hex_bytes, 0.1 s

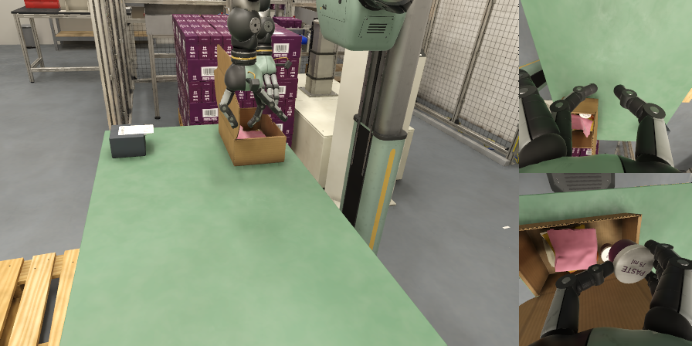R 32 401 1247, 6 98 -20, 25 -21 -95, 53, tips 0 4 132, 23 63 145, 0 74 144, -23 65 146. L -28 348 905, 1 100 -1, -97 1 -25, 24, tips 0 22 145, 23 -103 129, 0 -20 147, -23 -102 129. Base. Camera 587, 2 48 88, 100 -4 0

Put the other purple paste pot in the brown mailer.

8047DD898800800800B23800800800800800800800800800800800800800800800800800800CF2800800800800800800800800800800800800800800800
